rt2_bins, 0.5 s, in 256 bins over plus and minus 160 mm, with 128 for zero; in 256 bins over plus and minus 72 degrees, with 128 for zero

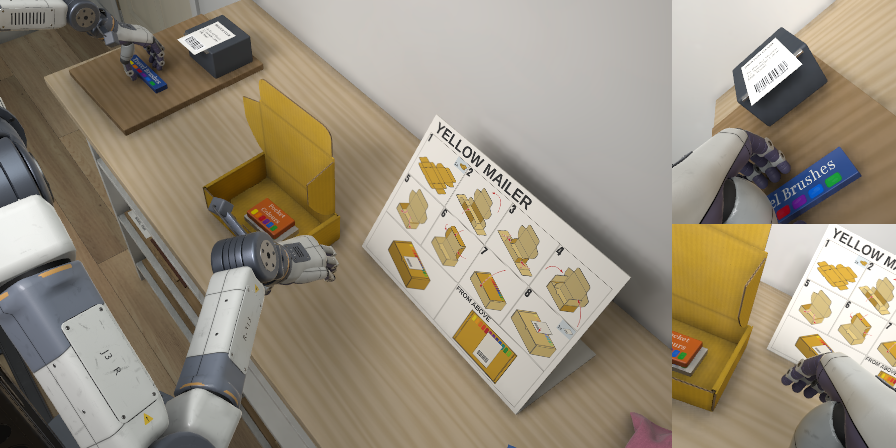R 411 -229 987, 1 24 -97, 100 -4 0, 86, tips 15 -4 125, 21 97 126, 4 97 125, -12 98 121, -27 95 107. L 503 531 896, 0 -1 -100, -100 -4 0, 49, tips 15 -15 124, 21 -80 126, 4 -78 125, -12 -78 122, -27 -86 110. Base. Camera 72 -798 1907, 38 51 -77, 80 -60 0

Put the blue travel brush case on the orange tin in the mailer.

0 128 128 128 128 128 128 27 128 128 128 128 128 128 128 128 128 128 128 128 128 128 128 128 128 127 128 128 128 169 128 124 128 128 135 128 128 134 128 128 134 128 128 128 128 128 128 128
